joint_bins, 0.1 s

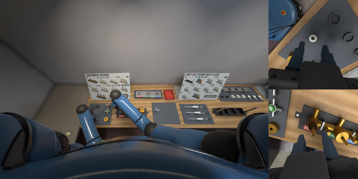R joints -47 18 89 0 -107 18, 394 124 143, 0 0 -100, 49 -87 0, 40. L joints 31 -12 112 0 -100 94, 319 356 72, 0 0 -100, 82 57 0, 40. Torso joints 828. Base. Head 0 57. Camera 100 -1 890, 54 0 -84, 0 -100 0

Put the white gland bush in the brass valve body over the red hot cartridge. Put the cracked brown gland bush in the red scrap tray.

128 127 123 128 134 128 108 129 128 123 128 133 127 109 128 128 128 128 128 128
